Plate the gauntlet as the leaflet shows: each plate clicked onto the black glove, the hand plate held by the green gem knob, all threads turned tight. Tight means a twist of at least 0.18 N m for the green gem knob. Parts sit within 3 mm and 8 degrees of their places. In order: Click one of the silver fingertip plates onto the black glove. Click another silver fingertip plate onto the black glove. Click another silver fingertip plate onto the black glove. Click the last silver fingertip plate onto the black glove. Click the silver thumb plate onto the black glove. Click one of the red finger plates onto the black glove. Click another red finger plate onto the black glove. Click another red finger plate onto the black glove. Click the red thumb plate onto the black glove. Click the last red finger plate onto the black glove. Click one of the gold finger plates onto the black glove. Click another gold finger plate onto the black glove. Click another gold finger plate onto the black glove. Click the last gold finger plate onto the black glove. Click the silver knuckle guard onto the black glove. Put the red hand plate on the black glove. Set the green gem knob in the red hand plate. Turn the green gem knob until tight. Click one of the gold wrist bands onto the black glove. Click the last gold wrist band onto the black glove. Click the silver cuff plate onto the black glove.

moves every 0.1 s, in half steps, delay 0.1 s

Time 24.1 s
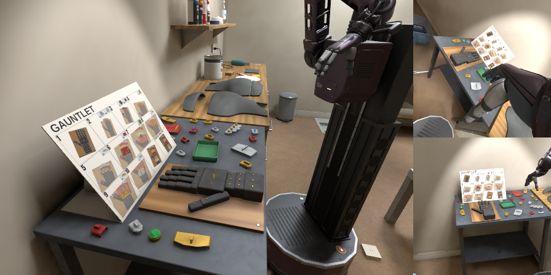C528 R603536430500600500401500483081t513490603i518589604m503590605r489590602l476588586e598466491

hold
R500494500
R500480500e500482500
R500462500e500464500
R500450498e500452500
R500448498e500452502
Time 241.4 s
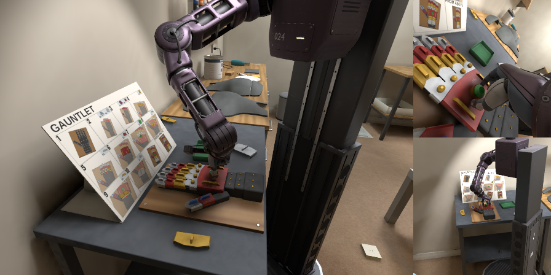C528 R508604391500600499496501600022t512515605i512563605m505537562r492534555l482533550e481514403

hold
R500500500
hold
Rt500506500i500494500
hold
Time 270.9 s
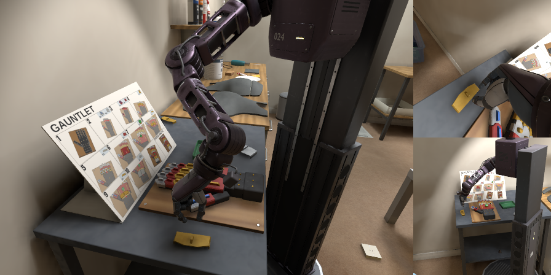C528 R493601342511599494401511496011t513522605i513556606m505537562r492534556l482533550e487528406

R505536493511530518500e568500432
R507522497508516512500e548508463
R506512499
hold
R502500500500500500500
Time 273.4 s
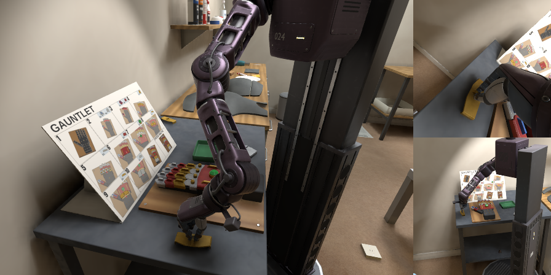C528 R494613341500600500401500515000t513529605i514543605m505537560r492534553l482533549e504531392

Ri501496498m500500497r500500498l500500498
R500496500
R496478497498492498500m500500497r500500498l500500498e475494513
R489450492494476491500e440484535
R489426492492456486500i500496498m500500498r500500498l501501498e414472554
R494412497492440486500e403442550
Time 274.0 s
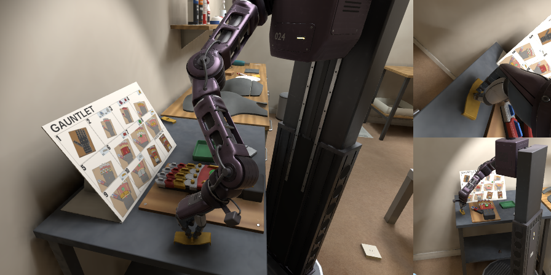C528 R493607340504600498400504505000t513529605i514543605m505537556r492534551l482533546e495528397

R508418510496430489500e409430547
R517436526500426492500e424432546
R525460540501424494500m500501499r500501499l500501499e438452557
R528478546501422496500e450466559
R526492546498422498500
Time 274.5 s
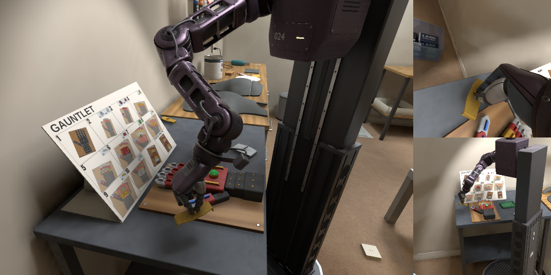C528 R496592345512599501415510448000t513529605i514543605m505537554r492534549l482534544e477514410

R525498540494422497500
R522502535490424498500t502510497r499501499
R522504533486424499500e474476550
R520502532482426499500e479476543
R521500531480428500500e482476537
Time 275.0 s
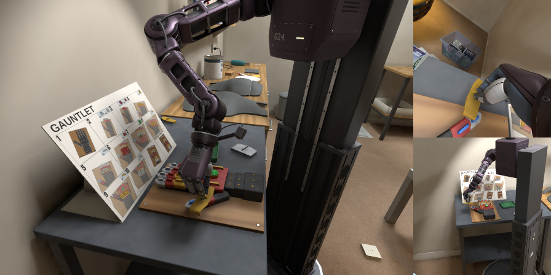C528 R500591353511599501458506409000t513529605i514543605m505538554r491535548l482535544e471510420

R519498530480428500500
R519498528479428502500
R517496528481428504500
R519498530483426505500
R519498530486426508500
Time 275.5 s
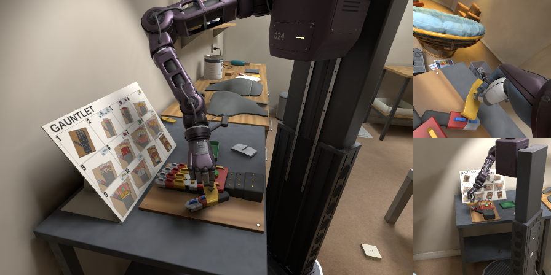C528 R505591360511599491518489402000t513529605i514543605m505538554r491535548l482535544e468506429

R519500530488424508500
R519500528492424511500
R519502528496424511500
R517502528498424512500
R517502526498424512500
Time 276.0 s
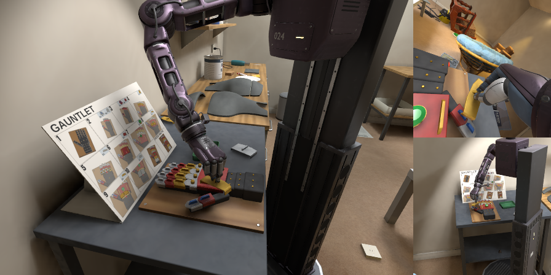C528 R509591368510599489574485434000t513529605i514543605m505538554r491535548l482535544e467501425

R517502526500424512500e512482449
R518502524502424513500e512490458
R517502526502424513500e514502462
R518502524502424513500e515508466
R518502524502424511500e516514471
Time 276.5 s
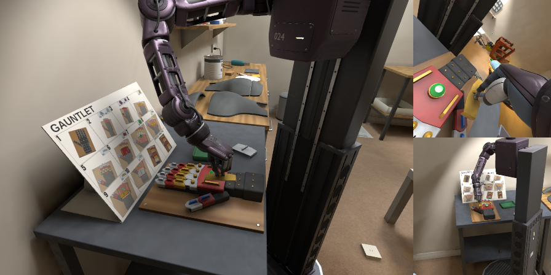C528 R513592375506600494600494499000t513529605i514543605m505538554r491535548l482535544e471498412

R518502522502424511500e518522471
R518502522502424509500e517524477
R518502522503424507500e518530479
R518502524503422505500e520536481
R518504524503422505500e522538482
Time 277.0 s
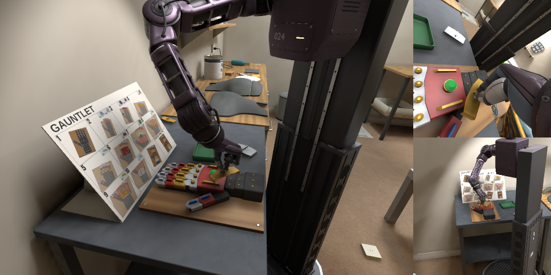C528 R516592381502600497580500560000t513529605i514543606m505538554r491535548l482535544e475505407

R518510524504424503500e526530472
R518520522504428503500
R517528520504438503500
R513530515502454502500
R508526510500470500500
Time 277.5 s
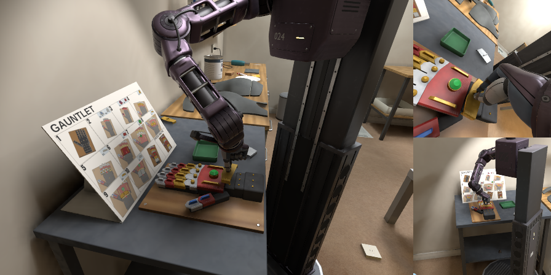C528 R519596386500600500536500593000t513530605i514544606m505538554r491535548l482535544e481510401

R505516507500484500500
R504508503
hold
hold
hold
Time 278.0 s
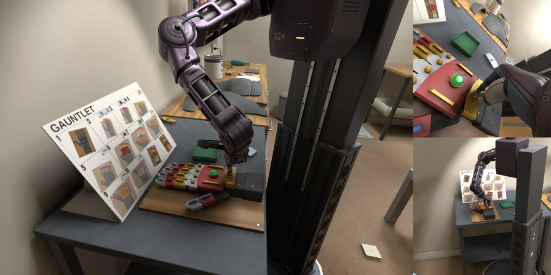C528 R520600388500600500522500597000t513530605i514544606m505538554r491535548l482535544e483512398

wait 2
R502500500502500500500
R504504501506504503500
R506508501507506504500
R504510501e506516503
R500512500e502516509
R498512502
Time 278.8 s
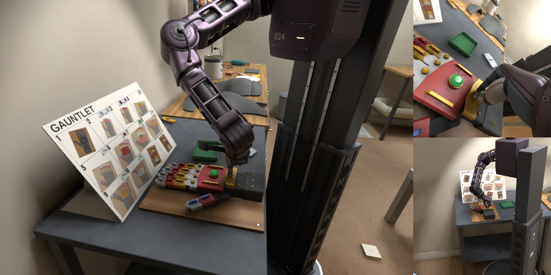C528 R521601388499600504525497597000t513530605i514544606m505538554r491535548l482535544e485514398

R498512502
R500512500
R502512498
R502514500
R502518500
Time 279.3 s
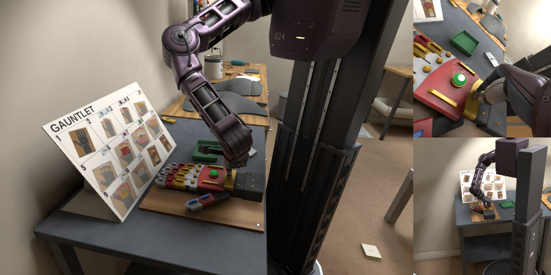C528 R520603388498600504525497597000t513531604i514545606m505538554r491535548l482535544e485516399

R502522502
R502526502t500507498i501492497
R500500500500500500500
hold
R500500500
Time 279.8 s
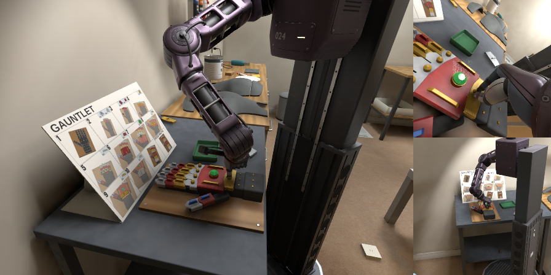C528 R520603388498600503525498597000t513530604i514544606m505538554r491535548l482535544e485516399

hold
Rt501509497i501494497
hold
Rt501506499i501496499
R502500500t500501500i500499500
R502492500t500498500i500501500
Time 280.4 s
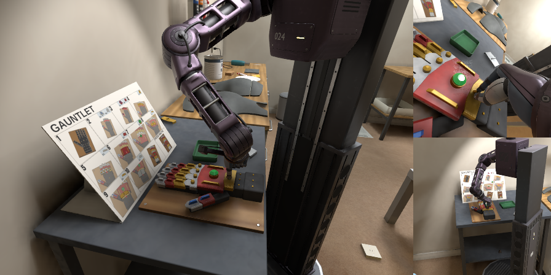C528 R520603388498600503525497597000t513530605i514544606m505538554r491535548l482535544e485516399

R502470500t500496500i499503501
R500448498t500494499i499508500m500500501r500500501l500500501
R500440498i499511500m500499504r500499504l500499503
R502448500t500499500i499508499m500499506
R502468500i500504499r500500502l500500503
